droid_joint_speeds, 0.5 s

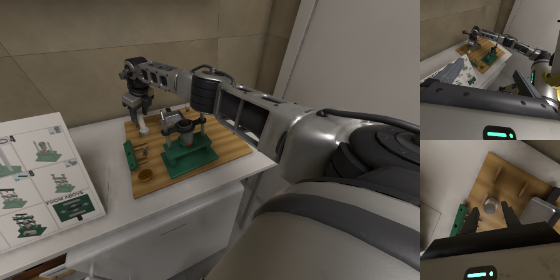R joints 83 13 -74 28 -102 70 -11, 692 -194 107, 31 14 -94, 41 -91 0, 50. L joints 108 59 -42 91 -48 93 -12, 357 214 558, 26 -83 -49, -96 -29 0, 110. Torso joints 467. Base. Head -42 43. Camera 102 -55 466, 54 -49 -68, -67 -74 0

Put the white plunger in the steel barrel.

[0.00, 0.00, 0.00, 0.00, 0.00, 0.00, 0.00, 1.00, 0.00, 0.00, 0.00, 0.00, 0.00, 0.00, 0.00, 0.00, 0.000, 0.000, 0.000, 0.000, 0.00, 0.00]
